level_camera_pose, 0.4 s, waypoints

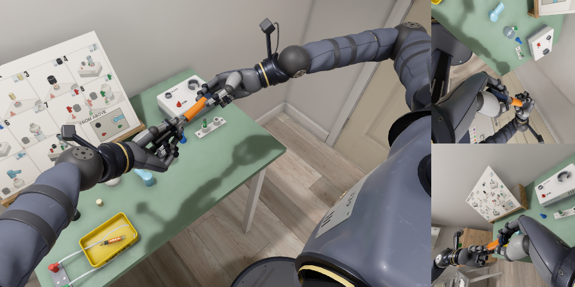R -19 474 483, -68 12 -73, -61 46 64, 11, tips 15 33 124, 24 60 126, 6 58 125, -10 43 56, -22 42 51. L -85 482 411, 68 -12 72, -10 -99 -7, 12, tips 15 -32 125, 23 -60 125, 6 -58 125, -10 -43 56, -22 -42 51. Base. Camera 786, 1 80 60, 100 -1 0
R495618371432512427439546564011t500500500i500500500m500500500r500500500l500500500 L479621353568488572490401493012t500500500i500500500m500500500r500500500l500500500 B500500500

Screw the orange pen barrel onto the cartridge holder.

R493619368432511427439546564000t503520493i498487495m500492496l501500500 L479620353568488572490401493000t501485496i498508497m499508496
